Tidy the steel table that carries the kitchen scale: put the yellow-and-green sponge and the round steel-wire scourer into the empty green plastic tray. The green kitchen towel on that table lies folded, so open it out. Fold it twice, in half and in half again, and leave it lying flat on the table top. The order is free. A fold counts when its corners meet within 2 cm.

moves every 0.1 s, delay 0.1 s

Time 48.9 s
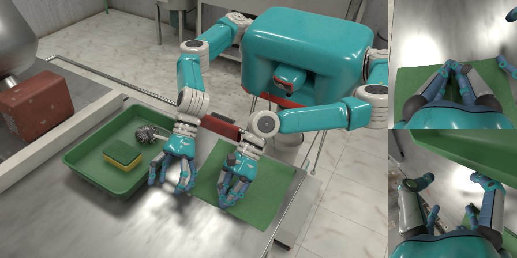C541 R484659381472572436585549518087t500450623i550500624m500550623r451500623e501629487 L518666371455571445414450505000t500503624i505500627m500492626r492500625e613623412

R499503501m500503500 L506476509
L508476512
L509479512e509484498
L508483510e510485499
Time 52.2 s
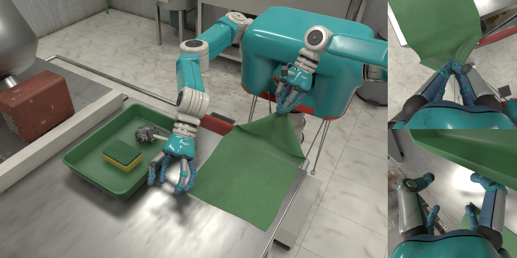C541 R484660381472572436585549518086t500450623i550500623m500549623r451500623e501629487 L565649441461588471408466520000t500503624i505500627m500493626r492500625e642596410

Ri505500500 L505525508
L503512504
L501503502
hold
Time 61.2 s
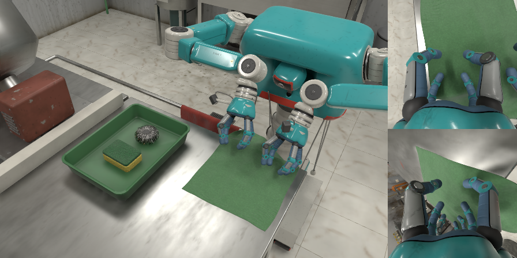C541 R527658416474576441587546521055t500466623i534500623m500535623r466500623e488622497 L555663398456576452412454507056t500535623i535500624m500465623r465500623e647612403

R501509500
R501511501
R501509501
R500505500
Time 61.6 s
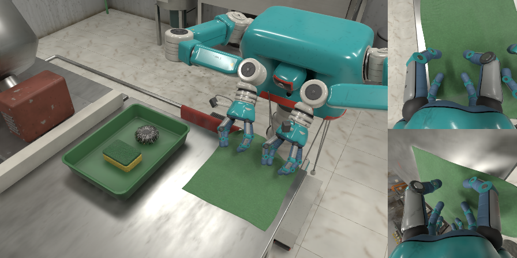C541 R527661416474576441587546521055t500466623i534500623m500535623r466500623e488624497 L555663398456576452412454507057t500535623i535500624m500465623r465500623e647612403

hold
Lm500493502r492500501
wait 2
R499503500i502500500 Lm500493501
R499504500i502500501m500502501
Ri503500501
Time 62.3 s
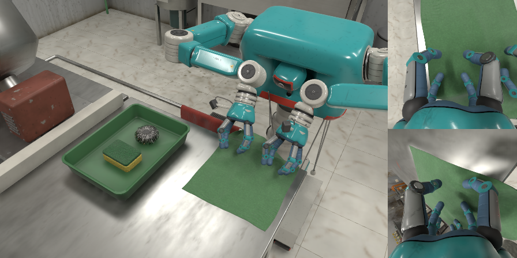C541 R527662416474576441587546521054t500466623i533500623m500533623r466500623e488624497 L555663398456576452412454507056t500535623i535500624m500465623r465500623e647612403

hold
Ri504500501m500504501
Ri505500501
R498504498m500505501 L500506498
R493503491499500501500i506500501 L494505490
R486503482498500501500m500506501 L488505481500499500500
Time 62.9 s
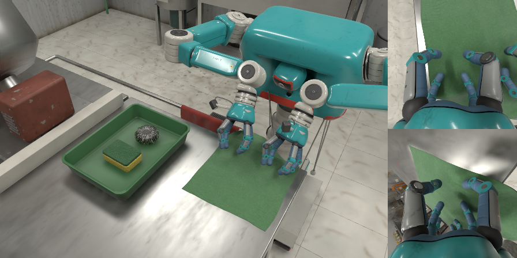C541 R527662416474576441587546521054t500466623i533500623m500533623r466500623e488624497 L555663398456576452412454507057t500535623i535500624m500465623r465500623e647612403

R481504475497500501500e502501498 L482505474m500494501
R478504472497500502500i506500502e503502497 L480505471499500500500r494500501
R477504471497500502500 L479505469m500495501
R477504471496500502500m500505501 L479505469499500500500
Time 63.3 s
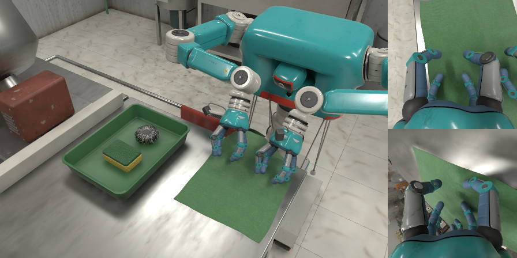C541 R521662407473573438586548519055t500466623i534500623m500534623r466500623e489625496 L548663389456576451412453507058t500535623i535500624m500464623r464500623e642614403

R477504471496500502500m500505501 L478505469m500496501r495500501
R477504472496500502500 L479505470499500501500
R477504471496500502500i506500501 L479505470
R478504471496500502500 L479505470r496500501
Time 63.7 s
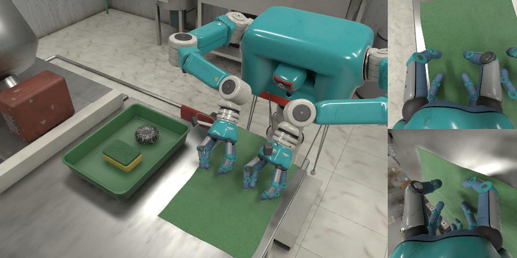C541 R511661395471569434584551516056t500466623i534500623m500535623r466500623e491627493 L539663376456575451412453507057t500535623i535500624m500464623r464500623e635617404

R477504471496500502500i506500501m500504501 L479504470499500500500m500497501
R477504471496501502500 L479504470
R477504471496501502500 L478504469499500501500
R478504472496500502500 L479504470r496500501
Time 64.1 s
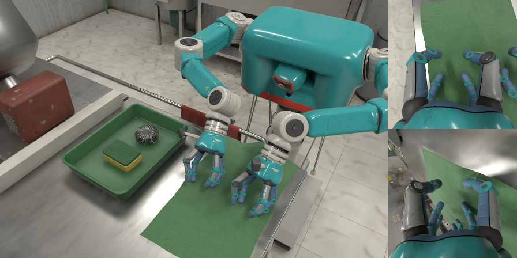C541 R502661383469565430583554513056t500466623i534500623m500535623r466500623e497629489 L530663364455574450412452508057t500535623i535500624m500464623r464500623e624621407

R480504475497500502500 L481504474499500501500r497500501
R484504479497500501500 L485504479
R490504487 L492504487m500497501
Ri506500500 L497504494499500500500
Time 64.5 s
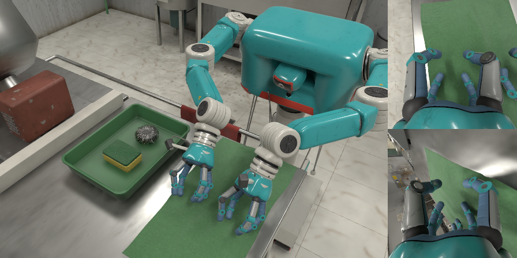C541 R495661373468561427582556511056t500466623i535500623m500535623r466500623e506632484 L522663354454573450413451508056t500535623i535500624m500465623r464500623e611625413

L499504498m500497500r497500501
hold
hold
hold
R504504508502501499500 L505503507
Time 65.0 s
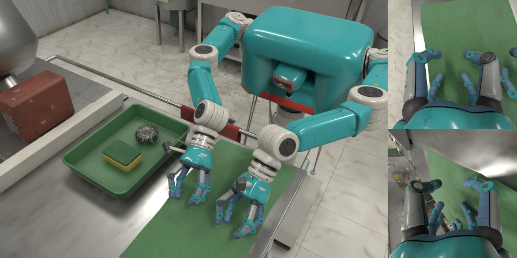C541 R494661372468560426582556511056t500466623i535500623m500535623r466500623e508632483 L522663352454573449413451509056t500535623i535500624m500465623r465500623e609626414

R509504517505501498500 L510503516501499499500
R513504523506500498500i506500501m500504501 L514503522
R515504524506500497500 L515503524501500499500
R515504525507500497500e483492511 L516503524502500498500
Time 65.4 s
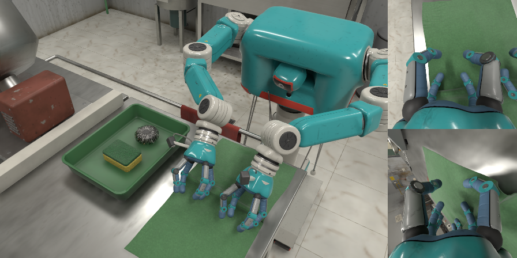C541 R497661377469564429583554513055t500466623i535500623m500535623r466500623e502631486 L525663358455573449413452508056t500535623i535500624m500465623r466500623e617624410

R515504525507500497500i505500502e486494508 L516503524
R515504525507500497500e487497509 L515503524r494500500e519490493
R515504524507500497500m500504501e489496509 L515504523502500498500
R514504523507500497500 L514504522
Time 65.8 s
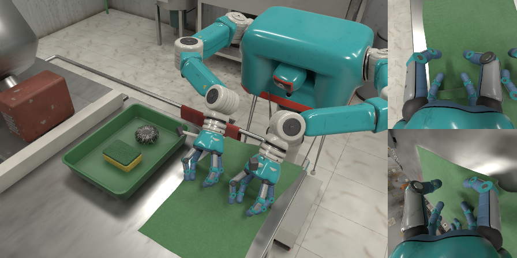C541 R504661387472571435585550518055t500466623i534500623m500534623r466500623e495628490 L531663368456574450412453507056t500535623i535500624m500466623r467500623e626619406

R512504520506500497500i506500501 L513503519r494500501
R507504512m500505501 L508503512501500499500m500496501r494500501
Ri507500501
L501503501
